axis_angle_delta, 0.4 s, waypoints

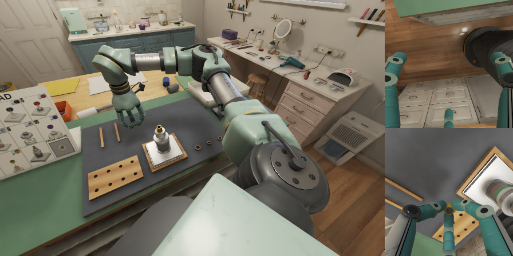R 535 -250 143, 1 0 -100, -95 30 -1, 13, tips 0 -14 146, 13 7 146, -13 7 146. L 367 355 261, 0 0 -100, 0 -100 0, 142, tips 0 82 147, 71 -41 147, -71 -41 147. Base. Head -51 45. Camera 77 -63 550, 44 -55 -71, -77 -63 0

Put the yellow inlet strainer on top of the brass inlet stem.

right position: -6.8 -1.6 4.2; rotation: 0.00 0.03 1.00 20.4; gripper: 0.0; thumb: 0.0 0.8 -0.4; index: -1.0 -0.6 -0.5; middle: 1.1 -0.6 -0.5
left position: 0.0 0.0 0.0
base: 0.0 0.0 0.0
head: 0.6 0.0
